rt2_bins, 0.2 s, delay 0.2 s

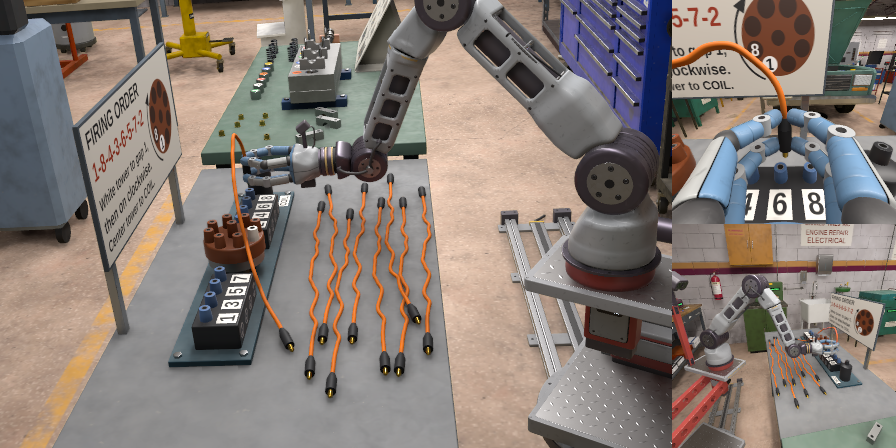R 502 -700 146, 53 -85 -3, -85 -53 0, 4, tips 19 -9 146, 18 11 146, -18 14 146, -18 -12 146. Base. Camera 1684 408 773, -72 -54 -43, -57 82 -8

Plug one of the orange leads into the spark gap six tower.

0 128 128 128 128 128 128 255 128 128 128 128 128 128 128 128 128 128 128 128 128 128 128
